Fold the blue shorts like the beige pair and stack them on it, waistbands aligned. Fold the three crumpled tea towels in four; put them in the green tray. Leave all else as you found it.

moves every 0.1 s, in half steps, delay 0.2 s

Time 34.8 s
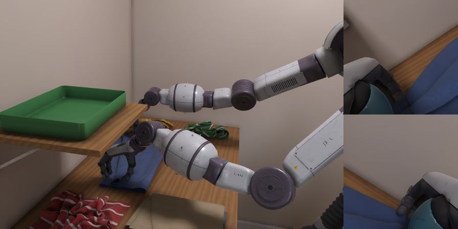C518 R446650616488599503403488523056t522520653i530596654m506596654e589586589 L454650506490599503597511477057t521480653i530404655m506403654e577610432

R507490493503500507500t500502500i500498500m500498500 L506490513503500509500t500492499i500504499m500502499
R510488489503500509500t500505500i500496500m500497500 L508488515503500509500t500499500i500501500m500501500
R513486486502500511500t500513498i500491499m500494499 L507486519502500511500t500497500i500503500
R513488484502500511500t499497500i500501500m500499500 L507488521502500512500t500491499i500507499m500504500
R514490480502500512500 L508492524502500512500t500501500i501500500m500500501
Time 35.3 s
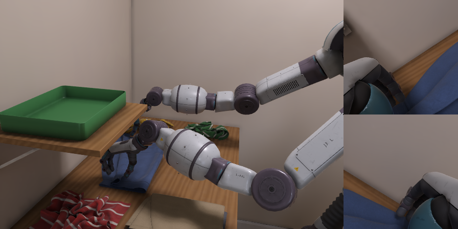C518 R447647614483599504404483522044t522527653i530591654m506592654e594592590 L454647509485599504596516478045t522474653i530409654m506407654e579611432

R514492476502500512500i500506501 L508492526502500512500i500497500m500500501
R516496476502500512500 L508496524504500513500m500499500
R518498477502500512500 L510498526504500513500e515514505
R519502473504500513500 L511498528504500513500
R522504467504500513500 L514504535504500513500
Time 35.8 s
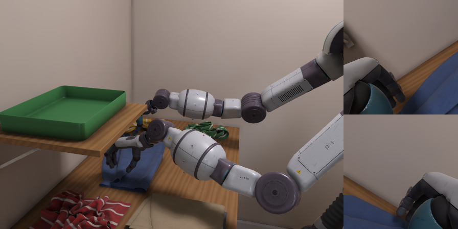C518 R450644608473596506407472522046t521525653i530592655m506591654e603602590 L456645515474596506594527478045t521474653i530409654m506409655e583615434

R524508464504500513500 L516510537502500512500
R525510462502500512500 L516510539502500514500
R525510460502500512500e541536483 L516510539504500515500e515510509
R523512459504500513500e539530494 L514514537504500513500e505504497
R518512465504500513500e534522502 L508510528504500513500e506504503
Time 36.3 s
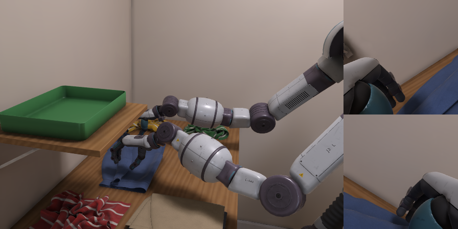C518 R456645600462592509411461521047t521525653i530592655m506591654e614613586 L459646524462592508590539479046t521475653i530408654m506409654e588620438

R511514473502500511500 L505512521502500511500
R503512480503500509500 L499512516502500511500
R496512487 L492512509
R491510492 L491512507
R490506498 L489506504
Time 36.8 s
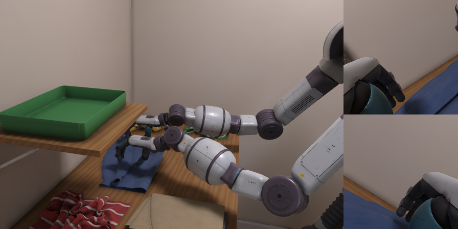C518 R460647591452587512415451520047t521525653i530592655m506591654e622620583 L460648532452587511585549480046t521475653i530408654m506409654e591621440

R492508501 L491508503
R492506501 L494504501
R494502501 L494500501
hold
hold
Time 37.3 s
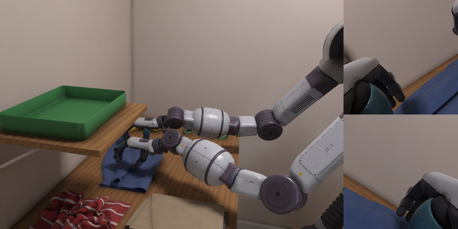C518 R457649591452587512415451520047t521525653i530592655m506591654e620619581 L458651533452587511585550480046t521475653i530408654m506409654e590621442

hold
R496500501 L496500499
R490502500 L492500501
R484500501500498502500 L486500502
R479502503 L479500503
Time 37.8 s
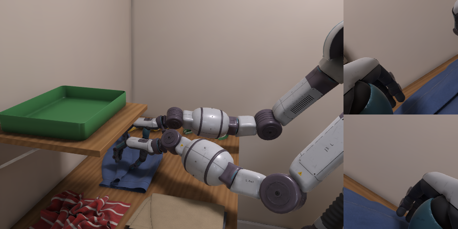C518 R456650591452587512415451520047t521524653i530592655m506591654e619619581 L457651533452587511585550480046t521475653i530408654m506409654e590621443

R473500506 L475500502
R469500503 L473500504
R469500503 L473500504
R471500505 L473500504
R471500505 L473500504500500502500
